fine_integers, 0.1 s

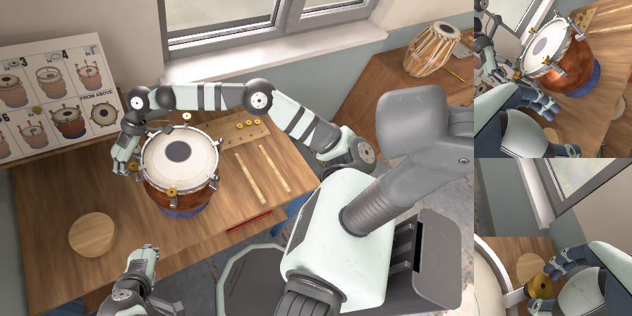R 615 27 291, 0 0 -100, 10 100 0, 35, tips 13 16 105, 20 63 105, 6 63 105, -8 34 56. L 395 242 323, -2 -1 -100, -51 86 0, 43, tips 13 -12 105, 20 -67 105, 5 -67 105, -8 -34 55. Base. Camera 246 316 1012, 13 -54 -83, -90 -42 13
61471,2666,29099,-1552,-31375,60,3490,1281,1560,10469,1993,6291,10535,571,6330,10495,-829,3355,5585,39521,24236,32299,8162,-30050,115,4322,1291,-1159,10466,1983,-6742,10507,497,-6739,10514,-830,-3350,5507,0,0,0

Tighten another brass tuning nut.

61180,2606,28916,-181,-31382,-58,3494,1317,1541,10462,1990,6257,10533,501,6269,10528,-829,3354,5619,39723,24225,32206,8162,-30030,77,4312,1283,-1184,10465,1980,-6762,10508,495,-6802,10517,-831,-3349,5518,-5,9,0
